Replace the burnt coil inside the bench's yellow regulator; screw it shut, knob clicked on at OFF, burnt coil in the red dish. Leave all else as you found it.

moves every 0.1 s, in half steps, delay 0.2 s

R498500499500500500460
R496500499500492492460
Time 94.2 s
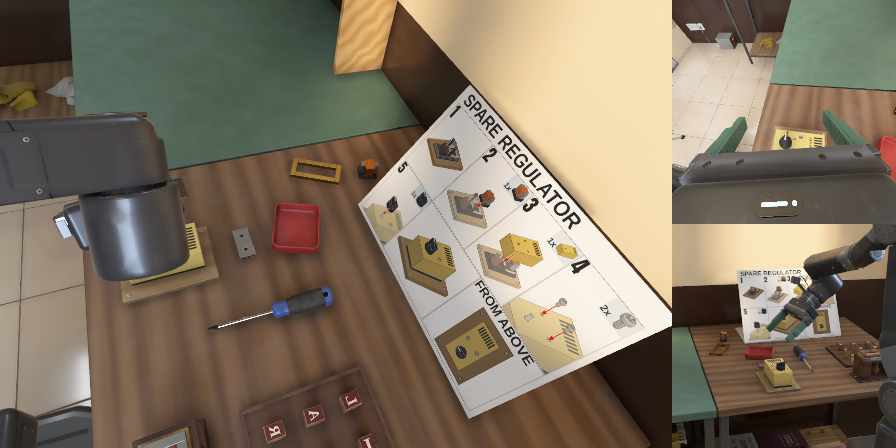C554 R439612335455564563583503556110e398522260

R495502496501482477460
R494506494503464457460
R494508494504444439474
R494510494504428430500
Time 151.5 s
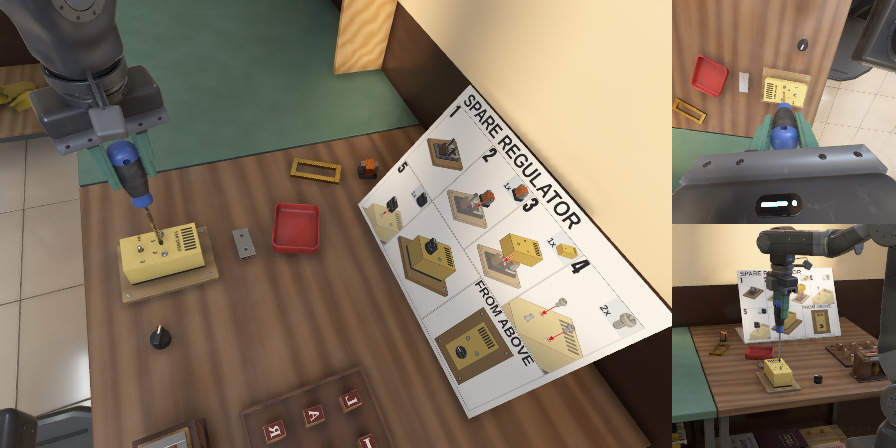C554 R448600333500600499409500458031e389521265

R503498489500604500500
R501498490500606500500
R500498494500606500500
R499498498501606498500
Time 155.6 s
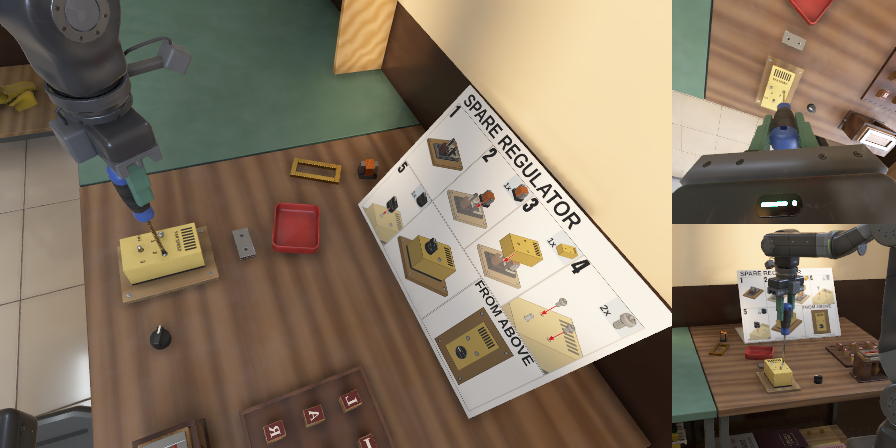C554 R449602330500600500574500432031e389521264

R498490499501548498500
R498494499501592498500
R498498501500610500500
R498498501500612500500
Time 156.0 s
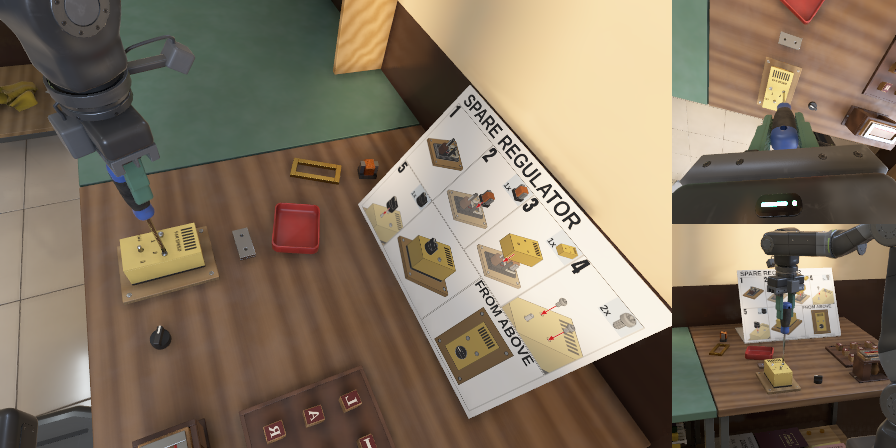C554 R449601330500600500554500416031e389521263

R498498499500612500500
R498498499500614500500
R500498500500614500500
R500498500500612500500
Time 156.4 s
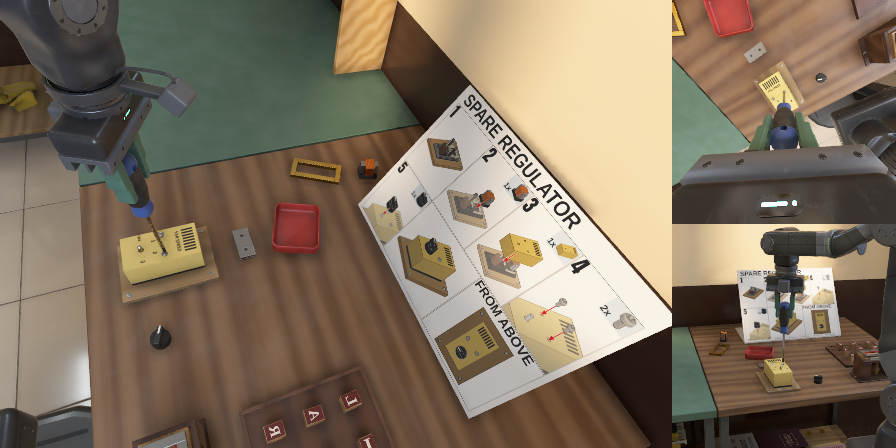C554 R449600331500600500471500404031e389521263

R500500500500612500500
R498500499500614500500
R498498499500614500500
R500498500500612500500
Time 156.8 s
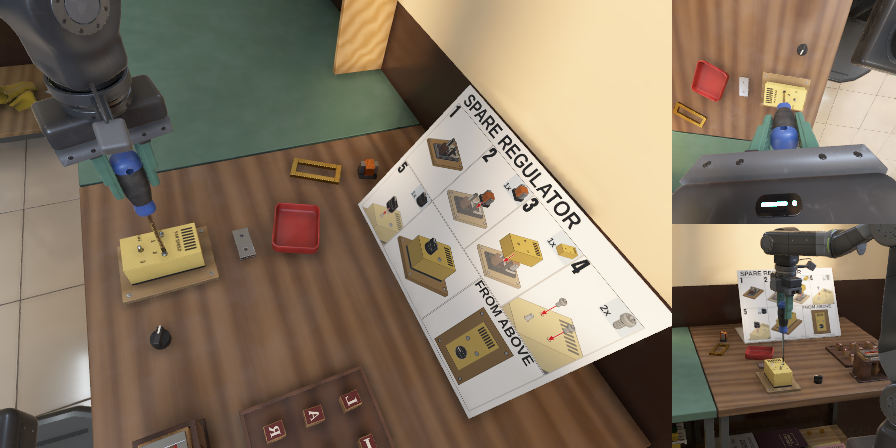C554 R449601331500600500408500460031e389521264

R501498498500612500500
R499498498500614500500
R499498498500614500500
R499498498500612500500
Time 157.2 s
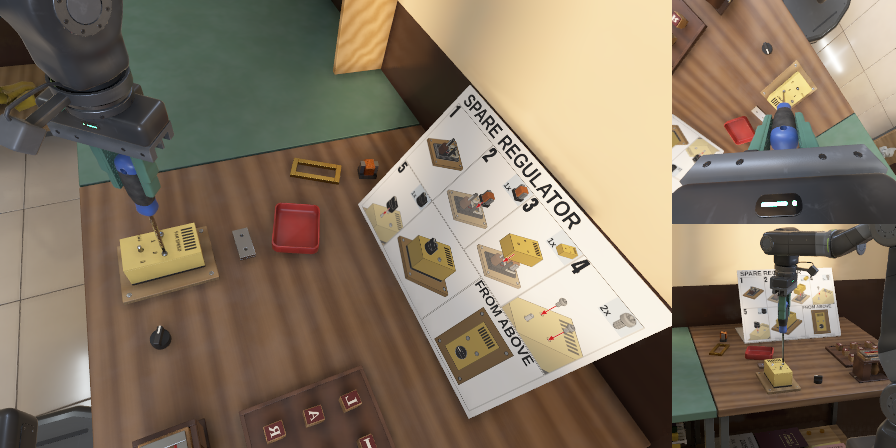C554 R449600331500600500410500544031e389521264

R499498498500612500500
R499498498500614500500
R499498498500614500500
R499498498501614498500
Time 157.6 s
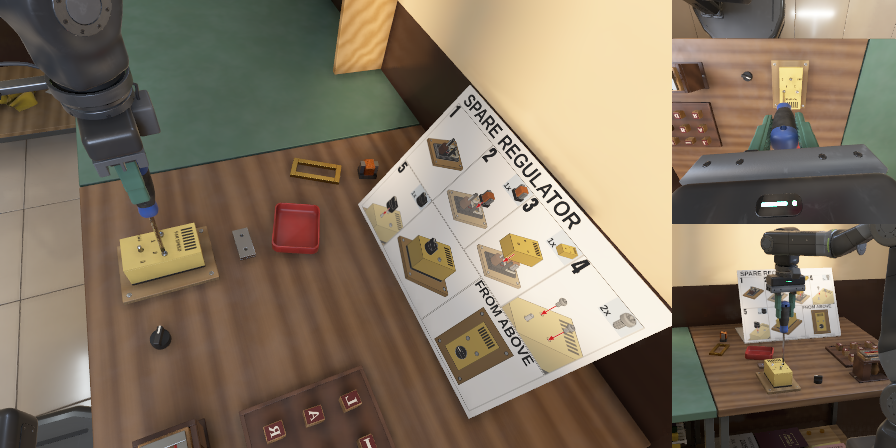C554 R449600331500600500475500597031e389521264

R499500498501614498500
R496500499500604500500
R496504499500564500500
R498508499500514500500
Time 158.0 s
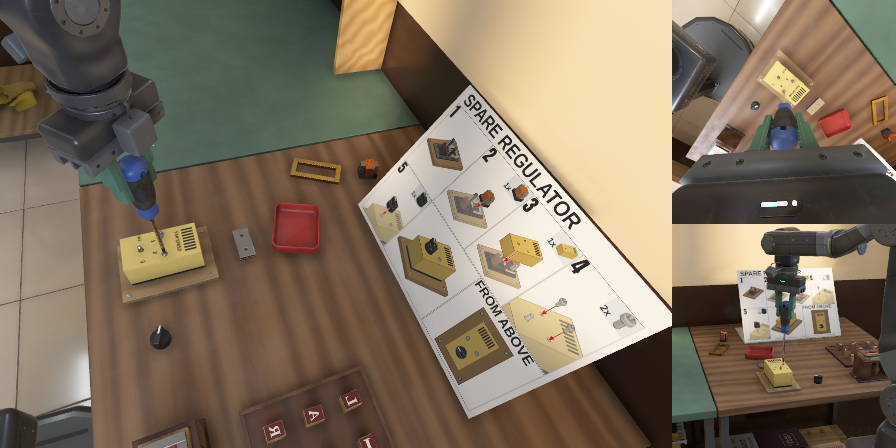C554 R449601330500600500557500582031e389521263

R498506499500456500500
R500502500500410500500
R500502500500390500500
R500502500500386500500
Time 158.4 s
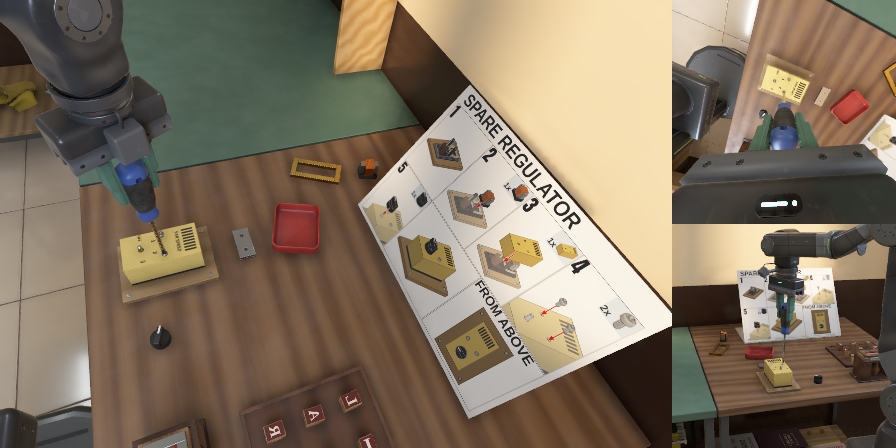C554 R449602330500600500552500585031e389521264

R498502499500386500500
R498502499500388500500
R498502501500388500500
R498502501500386500500
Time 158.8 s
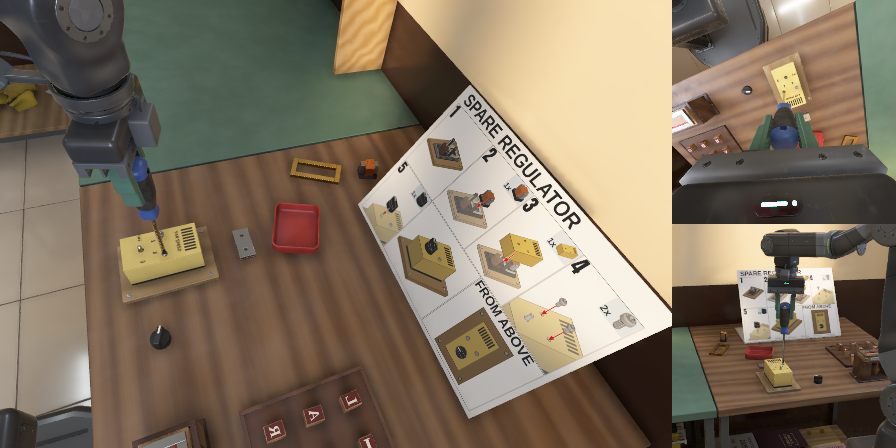C554 R449602331500600500469500595031e389521264

R498502499500386500500
R498502499500386500500
R498502499501386498500
R496502499501388498500
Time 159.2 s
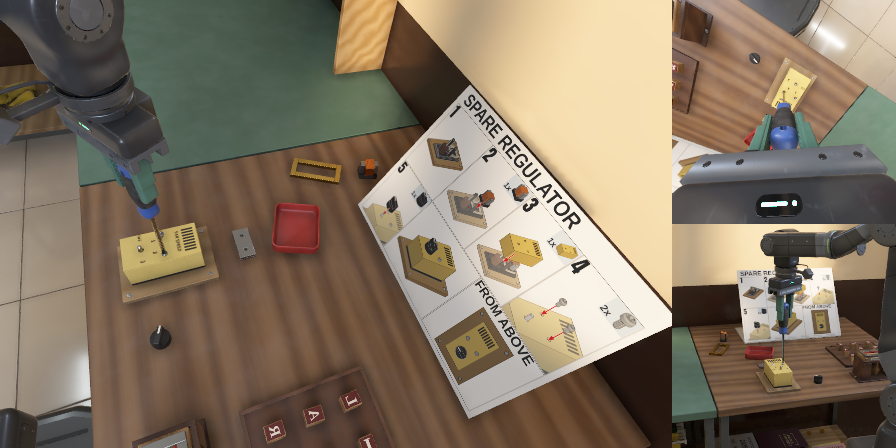C554 R449602331500600500407500538031e389521264

R498502499501388498500
R498502499499386498500
R498502499499386498500
R499502498501386498500
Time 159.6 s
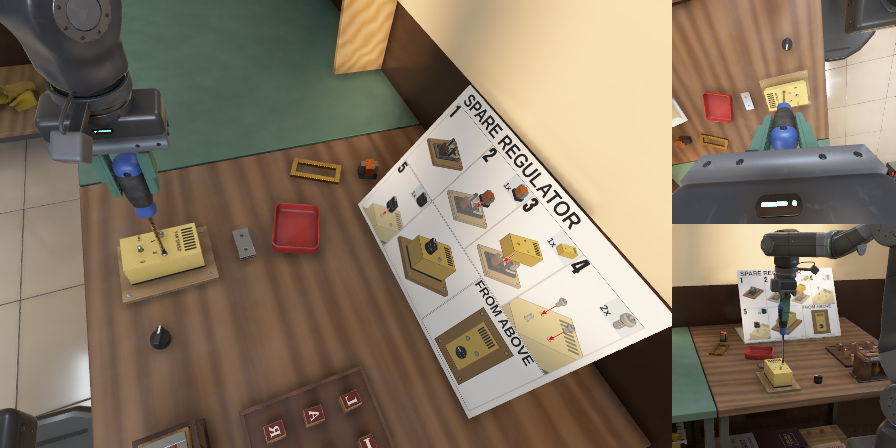C554 R449602331500600500411500454031e389521264

R499502498500386500500
R499502498501386498500
R499502498501386498500
R501502498501388498500
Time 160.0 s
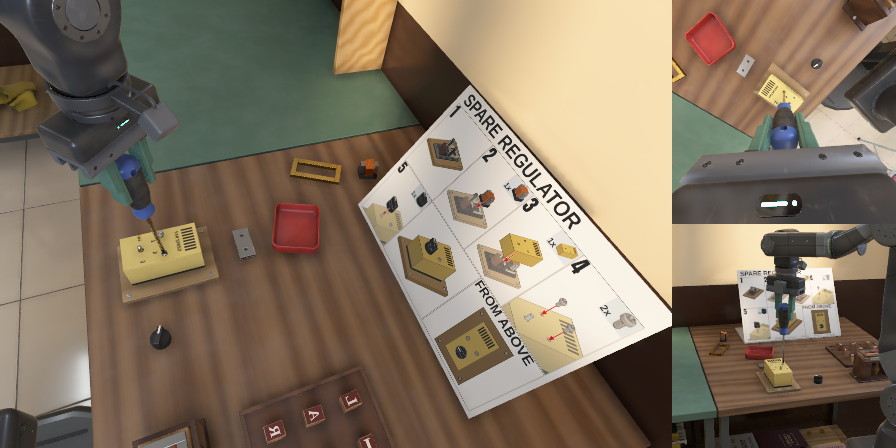C554 R449602331499600500478500403031e389521264

R501502498500388500500
R501502498501394498500
R498502499501434498500
R498502499501478498500
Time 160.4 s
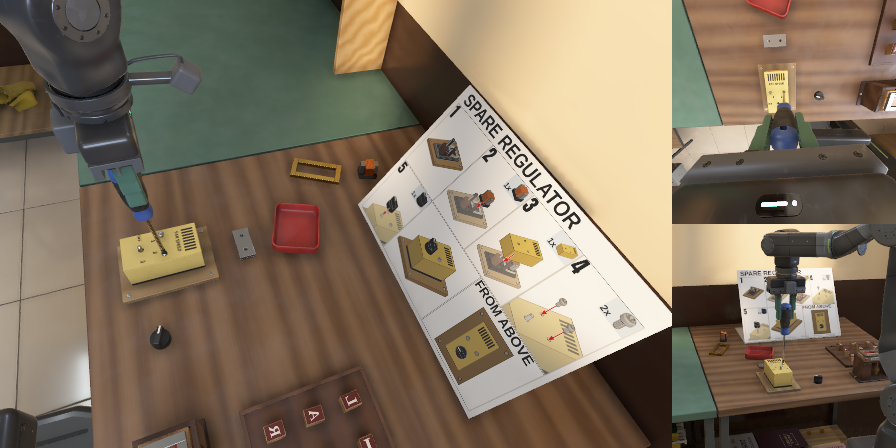C554 R449602330499600500559500419031e389521264

hold
R500502500
R500500500
R500496500
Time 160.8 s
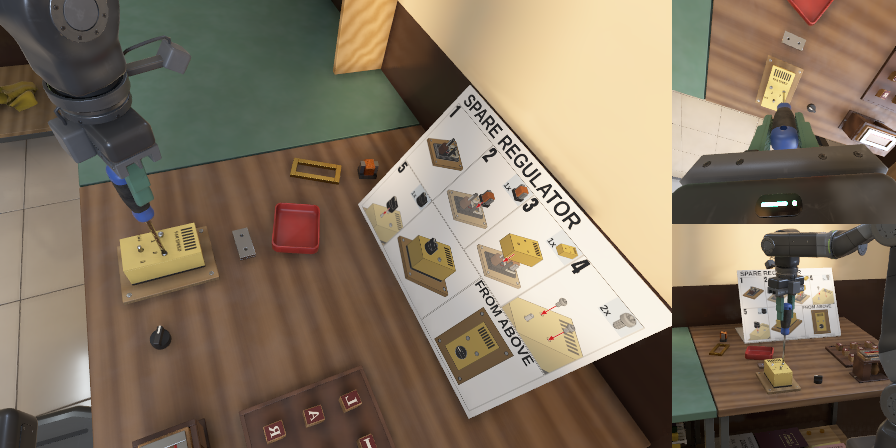C554 R449602330500600500573500432031e389521263

R498490499501508498500
R498490499501548498500
R498494499501590498500
R498498501500610500500
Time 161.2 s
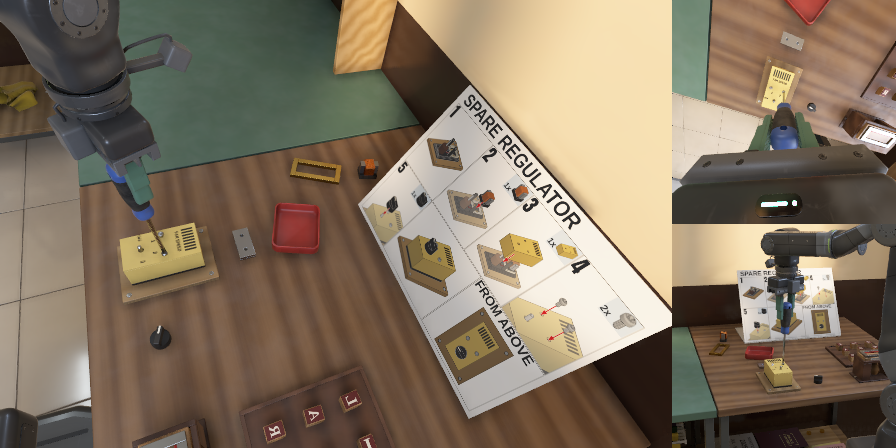C554 R449600330500600500562500421031e389521263

R498498501500612500500
R500498500500612500500
R500498500500614500500
R498498499500614500500
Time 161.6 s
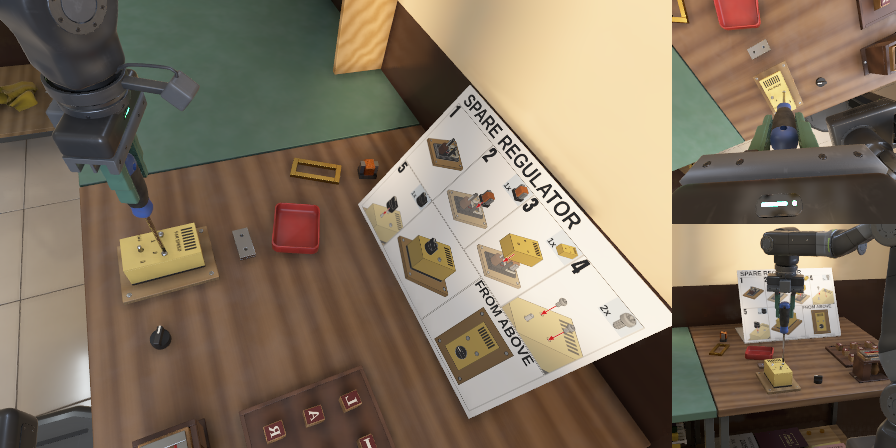C554 R449600331500600500482500402031e389521263

R498498501500612500500
R500500500501612498500
R500500500501614498500
R498498499500614500500
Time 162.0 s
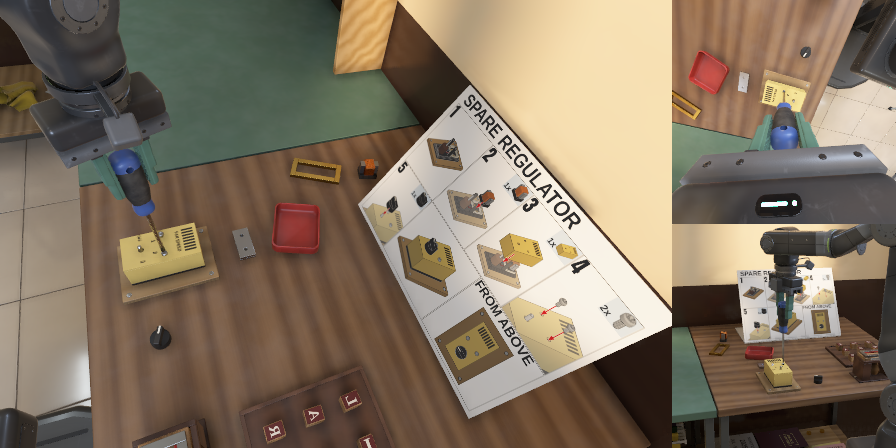C554 R449600331500600500413500450031e389521264

R500498500500612500500
R501498498500612500500
R499498498502614501500
R499498498502614501500
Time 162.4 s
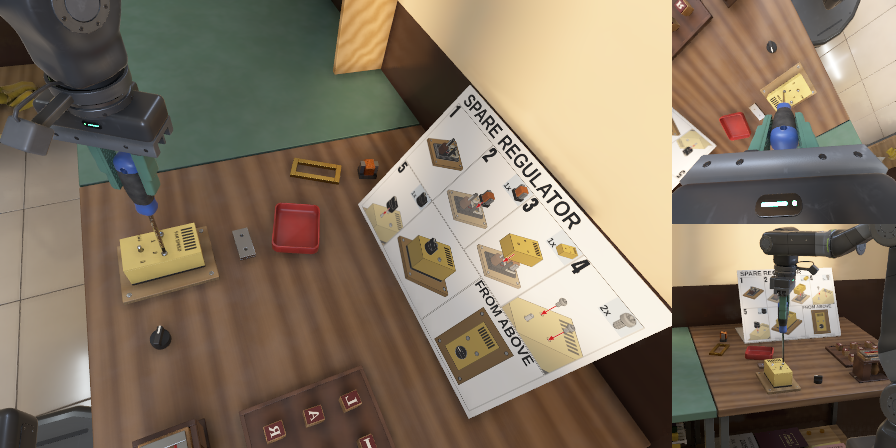C554 R449600331500600499406500533031e389521264

R499498498500614500500
R501498498500612500500
R499498498500612500500
R499500498500614500500
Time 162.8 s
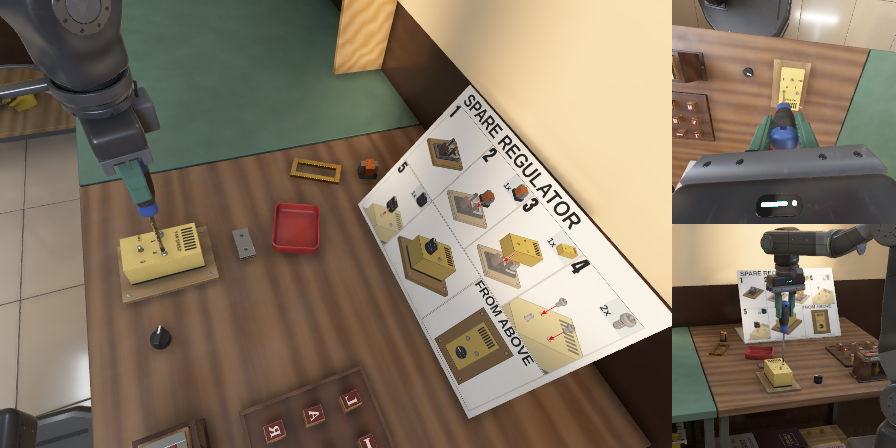C554 R450600331500600500465500594031e389521264

R499500498500614500500
R499498498501612498500
R497498497501604498500
R496504499500566500500
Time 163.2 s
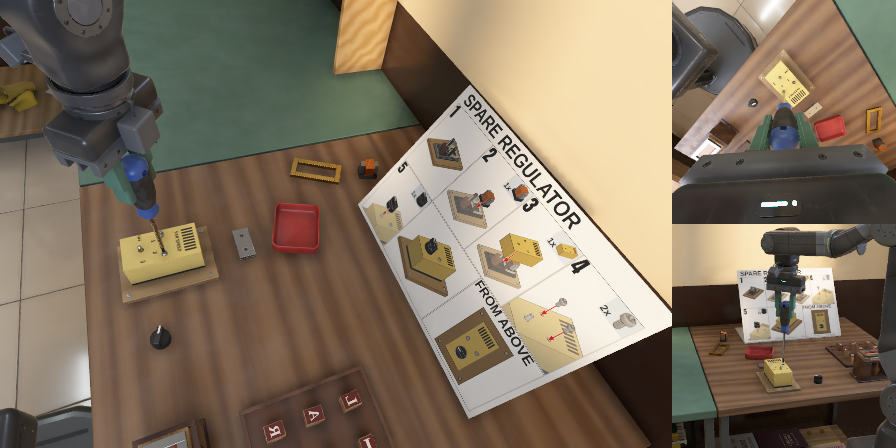C554 R450600330500600500548500588031e389521264

R498510499500516500500
R498508499500456500500
R500502500500408500500
R500502500500390500500
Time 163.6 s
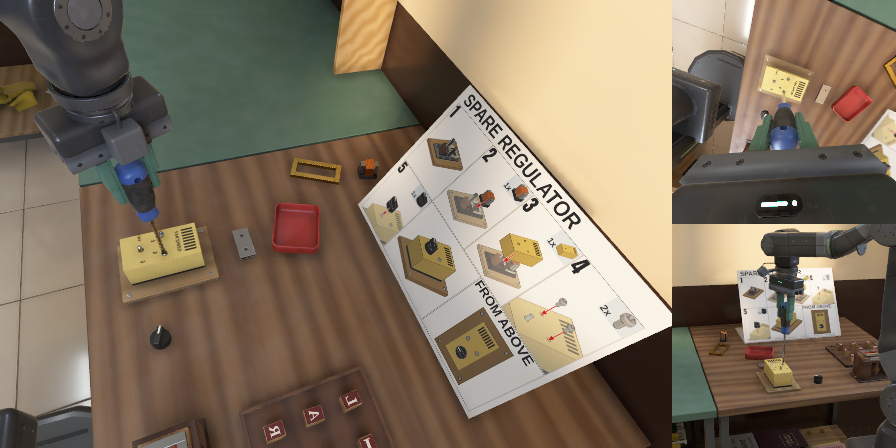C554 R449602330500600500560500580031e389521264

R498502499500386500500
R498502499500386500500
R498502501500386500500
R498502501500386500500
